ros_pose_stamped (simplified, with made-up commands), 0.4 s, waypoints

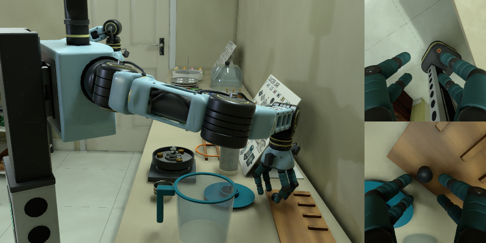R 472 -360 37, -5 -1 -100, 17 -99 0, 37, tips 19 -27 131, 19 27 131, -19 27 131, -19 -27 131. L 289 391 215, 0 0 -100, 47 -88 0, 42, tips 18 29 131, 19 -29 131, -19 -29 131, -19 29 131. Base. Camera -199 -992 521, 48 82 -31, 87 -50 2
right_pose: {position: {x: 0.4719, y: -0.3598, z: 0.0368}, orientation: {x: 0.996, y: 0.084, z: -0.026, w: 0.002}}
right_gripper: {position: 0.0374}
right_thumb: {thumb_x: 0.0186, thumb_y: -0.0269, thumb_z: 0.1313}
right_index: {index_x: 0.0186, index_y: 0.0267, index_z: 0.1312}
right_middle: {middle_x: -0.0186, middle_y: 0.0270, middle_z: 0.1311}
right_ring: {ring_x: -0.0186, ring_y: -0.0271, ring_z: 0.1310}
left_pose: {position: {x: 0.2891, y: 0.3911, z: 0.2154}, orientation: {x: 0.970, y: 0.244, z: 0.001, w: 0.002}}
left_gripper: {position: 0.0419}
left_thumb: {thumb_x: 0.0184, thumb_y: 0.0291, thumb_z: 0.1311}
left_index: {index_x: 0.0186, index_y: -0.0290, index_z: 0.1313}
left_middle: {middle_x: -0.0186, middle_y: -0.0294, middle_z: 0.1309}
left_ring: {ring_x: -0.0186, ring_y: 0.0290, ring_z: 0.1313}
base: {forward: 0.0000, left: 0.0000, turn_left: 0.000}

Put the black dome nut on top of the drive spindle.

right_pose: {position: {x: 0.4715, y: -0.3594, z: 0.0252}, orientation: {x: 0.996, y: 0.084, z: -0.025, w: 0.002}}
right_gripper: {position: 0.0377}
right_thumb: {thumb_x: 0.0186, thumb_y: -0.0268, thumb_z: 0.1314}
right_index: {index_x: 0.0186, index_y: 0.0271, index_z: 0.1313}
right_middle: {middle_x: -0.0186, middle_y: 0.0267, middle_z: 0.1315}
right_ring: {ring_x: -0.0186, ring_y: -0.0269, ring_z: 0.1314}
left_pose: {position: {x: 0.2890, y: 0.3910, z: 0.2154}, orientation: {x: 0.970, y: 0.244, z: 0.001, w: 0.002}}
left_gripper: {position: 0.0425}
left_thumb: {thumb_x: 0.0184, thumb_y: 0.0291, thumb_z: 0.1312}
left_index: {index_x: 0.0186, index_y: -0.0292, index_z: 0.1315}
left_middle: {middle_x: -0.0186, middle_y: -0.0300, middle_z: 0.1313}
base: {forward: 0.0001, left: -0.0001, turn_left: 0.000}
